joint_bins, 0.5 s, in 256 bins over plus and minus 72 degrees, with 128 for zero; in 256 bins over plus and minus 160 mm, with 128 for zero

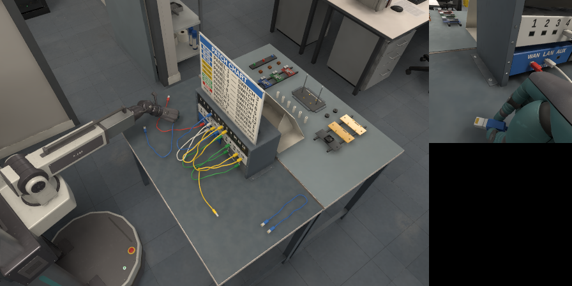R joints -1 80 144 -30 -42 88, 817 -24 51, 43 25 -87, 50 -87 0, 0, tips 16 36 122, 16 60 122, 7 32 77, -8 29 69, -16 30 60. Torso joints 704. Base. Camera 78 -990 1400, 44 40 -80, 67 -74 0

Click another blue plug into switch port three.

128 129 128 128 128 127 0 128 128 128 128 128 128 128 129 124 127 129 125 127 129 127 128 128 128 128
